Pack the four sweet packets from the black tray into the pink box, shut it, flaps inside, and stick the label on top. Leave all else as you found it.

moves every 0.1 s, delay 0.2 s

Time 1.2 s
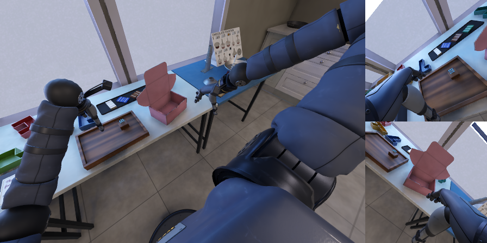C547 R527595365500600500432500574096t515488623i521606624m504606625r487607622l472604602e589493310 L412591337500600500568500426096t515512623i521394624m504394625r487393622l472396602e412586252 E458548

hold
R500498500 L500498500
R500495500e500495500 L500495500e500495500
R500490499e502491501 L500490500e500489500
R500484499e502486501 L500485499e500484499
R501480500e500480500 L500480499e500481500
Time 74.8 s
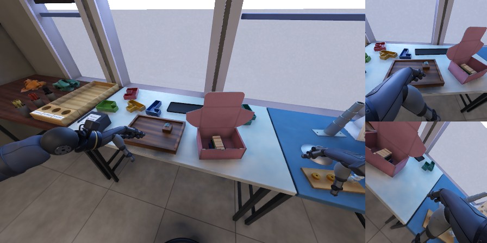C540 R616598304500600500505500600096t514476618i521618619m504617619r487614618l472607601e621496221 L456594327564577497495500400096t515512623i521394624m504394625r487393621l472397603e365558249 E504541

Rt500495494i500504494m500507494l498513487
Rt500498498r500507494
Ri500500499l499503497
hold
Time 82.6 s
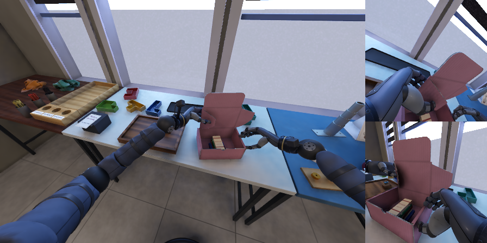C540 R575612350433573514486469594044t515518624i521577625m504576626r487577622l473579609e632584245 L530593371594534503503500400045t515484625i521424625m504424625r487423622l472421609e427602296 E504541

L501501502i500505500m500505500r500505500l500505500
L501501503i500505500m500505500r500505500l500505500
Rt503500500i498497500 L501501503i500505500m500505500r500505500l500505500
Li500505500m500505500r500505500l500505500
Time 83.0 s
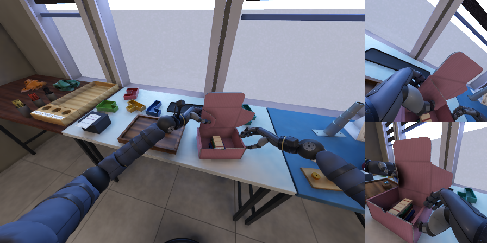C540 R575613350433573514486469594044t515518624i521577625m504576626r487577622l473579609e632584245 L530593372594534503503500400039t515484625i521430625m504430625r487429622l472428609e427602296 E504541

L500501502i500505500m500505500r500505500l500505500
L500501503i500505500m500505500r500505500l500505500
L501501503i500505500m500505500r500505500l500505500
Ri498497500 L501501503i500505500m500505500r500505500l501505500
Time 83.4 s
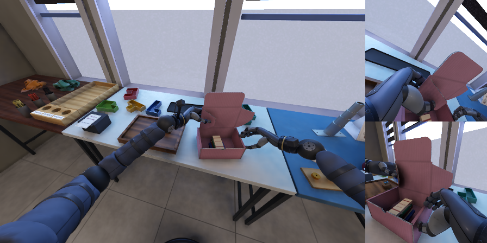C540 R575613351433573514486469594044t515518624i521577625m504576626r487577622l473579609e632584245 L530593372594534503503500400032t516484625i521436625m504437625r487436622l472434609e427602297 E504541

Lt499500500i500505500m500505500r500505500l501505500
L501501502t499496500i500503500m500502500r500506500l500505500
L501501503t500490499i500502499m500500499l500504500
Ri498497500 Lt500488498i500502498m500500499
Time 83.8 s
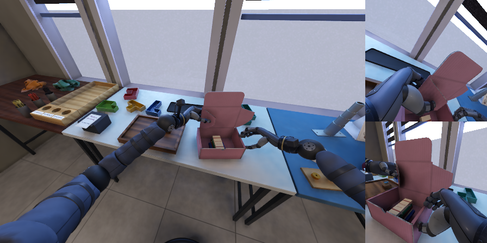C540 R575612351433573514486469594044t515518624i521577625m504576626r487577622l473579609e632584245 L530593373594534503503500400027t516484625i521442626m504442625r487442622l473440609e427602297 E504541

L500501502t500486498i500504499m500503499l500504500
Rt502500500i498496500 Li500506499r501503499
Lt500490498i500507498r501504498
Lt500489498i499508498m500504499
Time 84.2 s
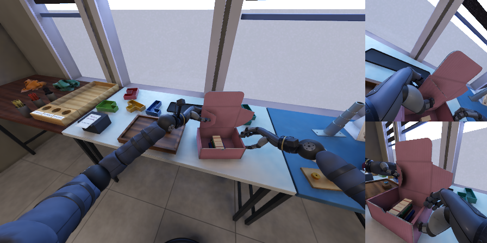C540 R574612351433572514486469594044t515518624i521576625m504576626r487577622l473579609e632584245 L530593373594534503503500400017t516475624i521444625m504443625r487444622l472444609e427601297 E504541

Rt502500500 Lt500489498i499507498r500503499l501502500
Ri499497500 Lt500489498i499507498m500504499
Lt500488497i500508497m500505499r500502499
Lt500488497i500508497m500505499r500503499
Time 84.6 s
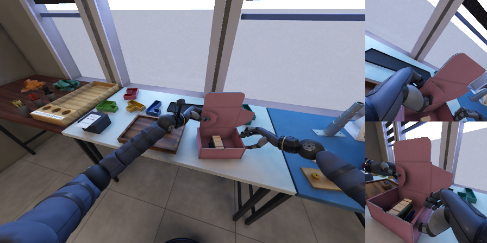C540 R574612351432572514486469594044t515517624i521576626m504576626r487577622l473579609e632584245 L530593373594534503503500400007t516469623i520448624m504447624r488447621l473446609e427601297 E504541

Lt500488496i500509497m500505499l500501500
Lt501486496i499509497m501506498
Rt501500500 Lt501485496i499510497r501503499
Lt500493498i499504498m500502499r500501500
L500501499t500500499i500499500m499499500r500499500l500499500
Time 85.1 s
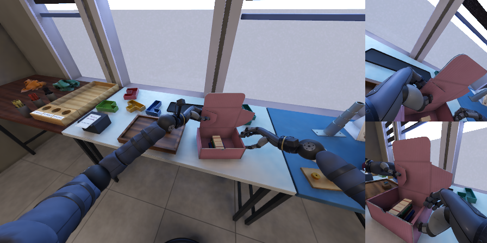C540 R574612351432572514486469594044t516517624i521576626m504576626r487577622l473579609e632584245 L530593373594534503503500400003t516468624i521450624m504449624r488448620l473447609e427601297 E504541

Ri498497499 L500501498t500501500i500497500m499498500r500498500l500498500
L500501497t500502500i500497500m500497500r500497500l500496500
L500500497t500503500i500496500m500496500r500496500
Rt501500500 L500500497t500508500i500484501m500488500r500486500l500487500
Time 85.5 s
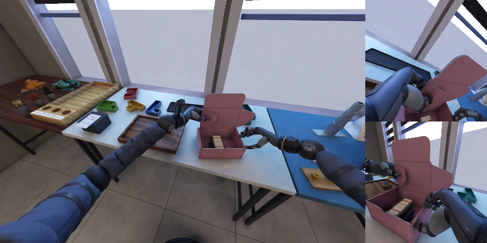C540 R575612351433572514486469594044t516517624i521576625m504576626r487577622l473579609e632584245 L530593373594534503503500400008t516471624i521448625m504447625r488446621l473446610e427602297 E504541

L495501497t500517500i501476500m500481500r499480500l500478499
L487501497t500518500i500480500m501475499r500485500l500479499
R499500500 L475501498t500516499i499490500m500487500r500490500l500488499
R499490500 L464501498i499498500m500496500
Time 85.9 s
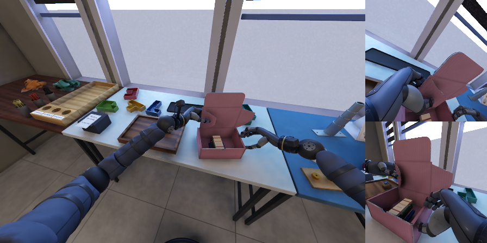C540 R574612351433573514486469594044t515517624i521576625m504576626r487577622l473579609e632584245 L528593371594534503503500400038t515483624i522429625m504431625r487429621l473428609e424603295 E504541

R503485500t501500500 L461502490503501505500t500498500m500503501
R510486499i501500500 L466503476509502514500t500492501
R521488499t499500500i501502501 L478506464514502522500t500490501
R533485500i501503501 L492510459517502527500e481496491
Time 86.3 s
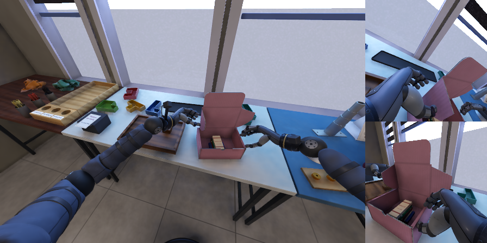C540 R575608350433573513486470594043t516517624i519573625m504576626r487577622l473579609e633581245 L514594367592540504503504400054t515492624i521423625m504423625r487423621l473421609e410600289 E504541

R542481506499501502500e504490501 L505515463516502525500t500496500e495501496
R547478514497503506500 L516522471513502520500
R540480528494506512500 L521524482507502513500
R525486544490510519500 L519519493503501506500
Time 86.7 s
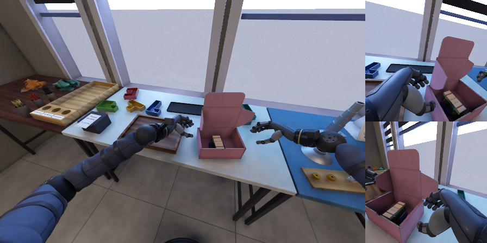C540 R588602351432572513487471595044t515517624i520576626m504576626r487577622l473579609e635578244 L510599353574566513496524403045t515484624i521423625m504424625r487423621l473421609e405600287 E504541

R512492554488512524500 L512512499
R504495557487513525500
R494497550488512521500
R484497539491509516500
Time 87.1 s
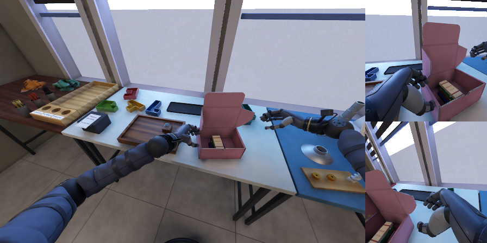C540 R600595368417554514505483598044t515517624i521576626m504576626r487577622l473579609e628582260 L517607348566573517491530405044t515483624i521423625m504424625r487423621l473421609e412605286 E504541

R480499525495506510500
R481500513e495500506
R487499504
R495499500
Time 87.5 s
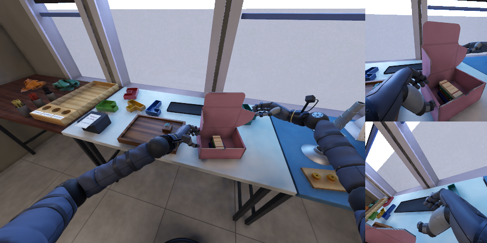C540 R594593385408535519520500598044t515517624i521576626m504576626r487577622l473579609e619584274 L517608348566573517491530405044t515483624i521423625m504424625r487423621l473421609e412605286 E504541

hold
hold
L501501500
L502506502
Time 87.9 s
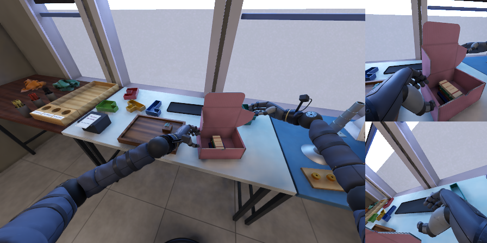C540 R591593387408534520521500598044t515517624i521576626m504576626r487577622l473579609e619584275 L517608348566573517491530405044t515483624i521423625m504424625r487423621l473421609e412605286 E504541

L502511503500501500500
L501514502
L501514500
L501509500
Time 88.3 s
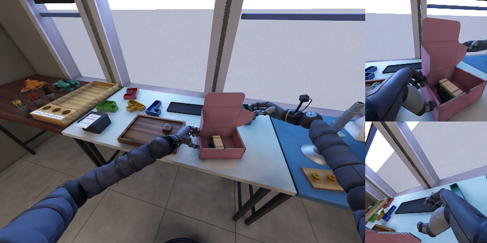C540 R591593387408534520521500598044t515517624i521576626m504576626r487577622l473579609e619584275 L518612349566573516490530405044t515483624i521423625m504424625r487423621l473421609e413606285 E504541

R499500500
R495501497500501500500
R492502493 Li499502501
R492501488500501500500
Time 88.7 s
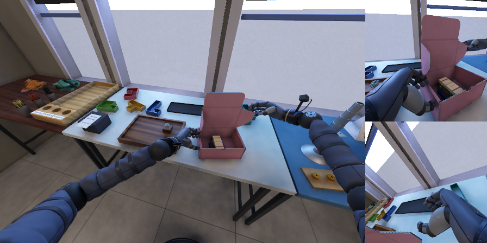C540 R590593386408534520522500598044t515517624i521576626m504576626r487577622l473579609e620584274 L518613349567572517490531405045t515483624i522422625m504424625r487423621l473421609e413607284 E504541

R494500486 Li499502501
R495501485
R494501484 Li498503500
R492501484
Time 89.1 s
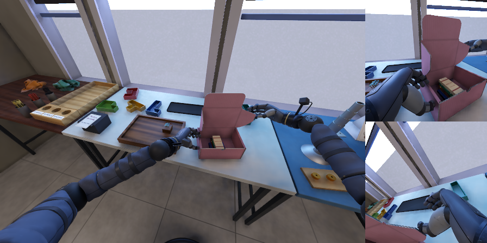C540 R588593381409535521523500597043t514518624i521576626m504576626r487577622l473579609e622585269 L518613350567572517491531406045t514483624i522423626m504424625r487423621l473421609e412607285 E504541

R490501485t502499501 Li498503499
R488502487500499500500
R485502489500497500500
R481501493500493501500t502498500
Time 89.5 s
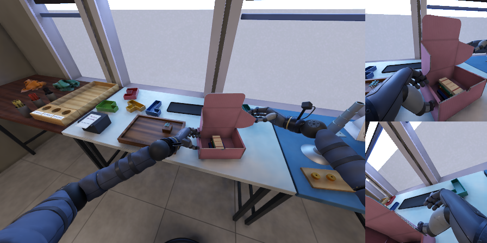C540 R585593374409535521522500597043t514518625i521576626m504576626r487577622l473579609e626585261 L518612349567572517490531406045t514483624i521423626m504424625r487423621l473421609e412607285 E504541

R477501496499490500500t502496500 L500506500t502499501i498504500m500499500
R473500501500488500500
R472500505500487500500t502496500
R472500506500490500500 Li498505499
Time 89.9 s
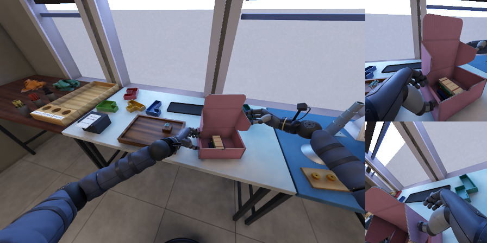C540 R575593370406534508509500600043t515518625i521576626m504576626r487577622l473579609e624587263 L518612349567572517490531406045t514483625i521422626m504423625r487423621l473421609e412607285 E504541

R474500505500495500500t502497500e493500513 Lt503500500
R479500503500498500500 Li498506499
R483500502
R489500501t501499500
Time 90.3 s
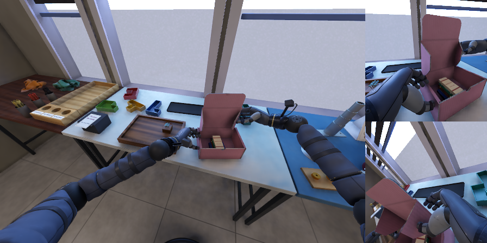C540 R564593372406534498498500600045t516516624i521576626m504576626r487577622l473579609e620587270 L518612349567572517490531406045t514483625i521422625m504423625r487423621l473421609e412607285 E504541

Lt504499499
Li498507499
Rt501501500
Rt500499500i500495500m500495500r500495500l500495500
R500501502t499500500i500494500m500494500 Li498508499m500501500
